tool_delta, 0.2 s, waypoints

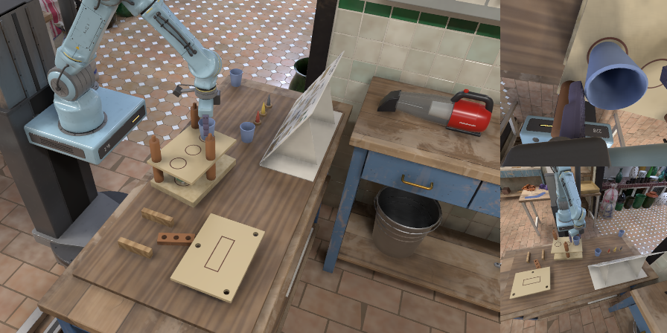R -104 864 1160, 0 100 0, 3 0 -100, 70. Base. Camera 1049, 3 68 73, 100 -4 0

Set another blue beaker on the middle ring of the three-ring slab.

R516493479500500500501 B500500500
